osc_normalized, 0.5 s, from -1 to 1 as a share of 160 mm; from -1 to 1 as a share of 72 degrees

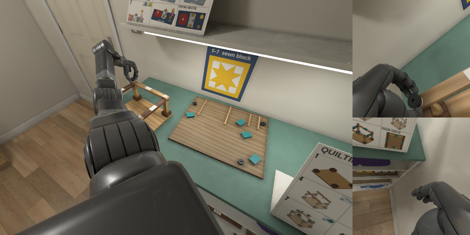R 277 -375 204, -25 4 -97, 95 -16 -26, 96, tips 15 -12 123, 21 106 124, 4 106 125, -13 107 122, -28 104 102. L 153 865 171, 2 1 -100, -87 -50 -2, 24, tips 15 -26 125, 24 -65 126, 6 -66 125, -9 -42 56, -22 -41 52. Base. Head 62 46. Camera 28 73 618, 32 61 -72, 88 -47 0

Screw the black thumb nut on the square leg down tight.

[0.000, 0.000, 0.000, 0.000, 0.000, 0.000, -1.00, 0.000, 0.000, 0.000, 0.000, 0.000, 0.000, 0.000, 0.000, 0.000, 0.000, 0.000, 0.000, 0.000, 0.000, 0.000, 0.003, -0.004, -0.006, 0.023, -0.020, 0.643, 0.32, 0.000, 0.018, 0.000, -0.007, -0.028, -0.007, 0.000, -0.024, 0.000, -0.002, 0.007, 0.040, 0.002, 0.007, 0.040, 0.000, 0.000, 0.000, 0.000, 0.000]
